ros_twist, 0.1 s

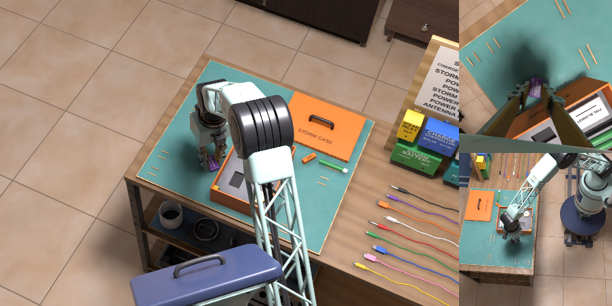R 753 362 847, 0 0 -100, 58 -82 0, 33. Base. Camera -346 174 2612, 54 6 -84, 18 -98 4

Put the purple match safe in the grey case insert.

twist: {linear: {x: 0.000, y: 0.000, z: 0.070}, angular: {x: 0.00, y: 0.00, z: 0.00}}
gripper: {position: 0.025}
cmd_vel: {linear: {x: 0.000, y: 0.000}, angular: {z: 0.00}}
